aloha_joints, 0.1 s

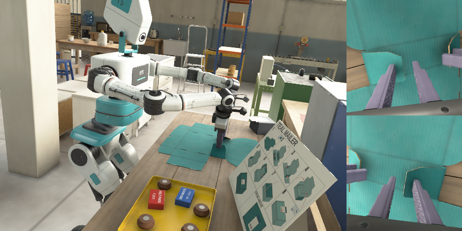R joints 83 18 -76 57 -85 84 -144, 598 -67 49, -1 34 -94, 1 -94 -34, 34. L joints 87 17 -85 58 -79 79 -140, 596 50 48, 0 -34 -94, 1 -94 34, 34. Torso joints 251. Base. Camera 717 -1333 579, -26 91 -32, 95 30 9
[1.518, 0.304, -1.478, 1.004, -1.388, 1.383, -2.452, 0.27, 1.453, 0.318, -1.333, 0.988, -1.492, 1.470, -2.510, 0.27, 0.251, 0.000, 0.000, 0.000]

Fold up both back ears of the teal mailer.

[1.606, 0.312, -1.482, 1.022, -1.385, 1.488, -2.416, 0.39, 1.541, 0.326, -1.343, 1.005, -1.493, 1.571, -2.475, 0.39, 0.251, 0.000, 0.000, 0.000]
